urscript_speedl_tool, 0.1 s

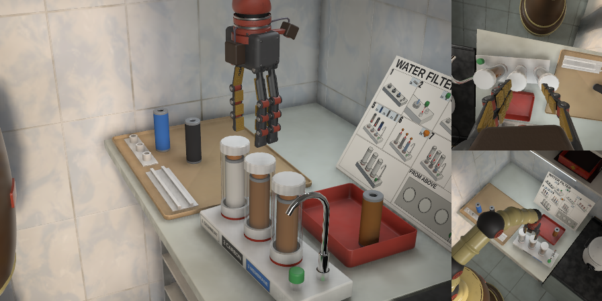R 41 425 1008, 0 100 1, -59 0 81, 68. Base. Camera 1471, -1 42 91, 100 1 0

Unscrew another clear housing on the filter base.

speedl(in_tool([0.013, -0.076, 0.036, -0.01, 0.00, 0.05]), a=5)
rq_move(124)
set_base([0.000, 0.000, 0.00])
